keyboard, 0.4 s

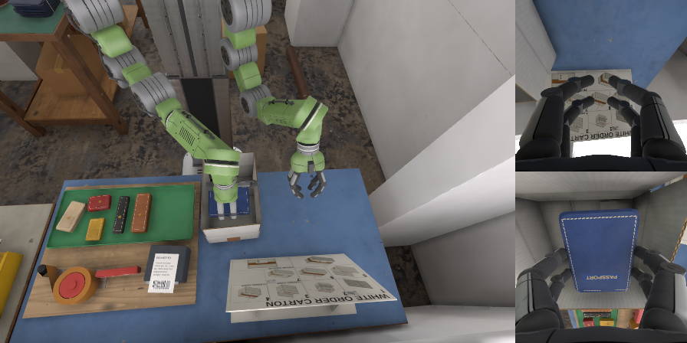R -59 736 286, -1 100 1, 9 1 -100, 95, tips 18 -56 147, 18 55 147, -18 56 147, -18 -56 147. L 189 680 303, 13 89 -43, 99 -10 9, 20, tips 18 18 147, 18 -18 146, -18 -18 146, -18 18 146. Base. Camera 1713, 5 88 47, 100 -5 0

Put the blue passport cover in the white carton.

R> f93 x15
